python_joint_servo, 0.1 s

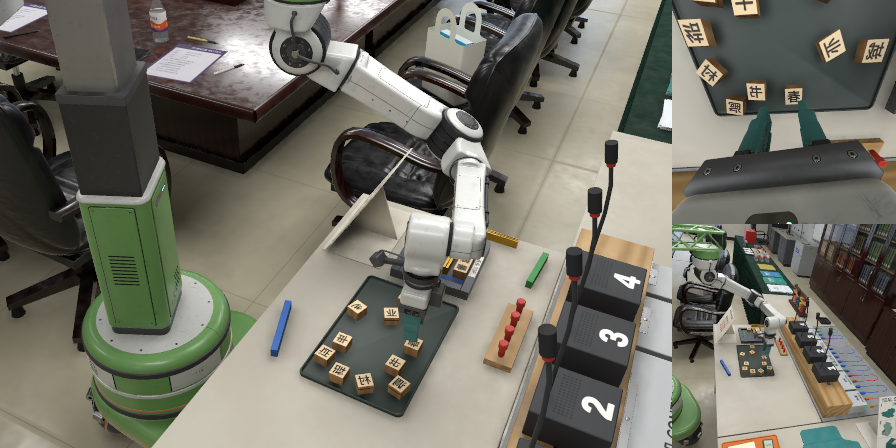R joints 4 63 92 94 -63 -91 -81, 575 -382 92, 0 1 -100, 31 95 1, 39. Torso joints 483. Base. Camera 429 -1313 1042, -1 80 -61, 100 3 3
arm.servo_j([0.078, 1.095, 1.602, 1.635, -1.099, -1.582, -1.409])
arm.gripper.move(0.039)
torso.move(0.483)
base.move(0.000, 0.000, 0.000)

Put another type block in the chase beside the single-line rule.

arm.servo_j([0.271, 1.120, 1.562, 1.456, -1.123, -1.529, -1.172])
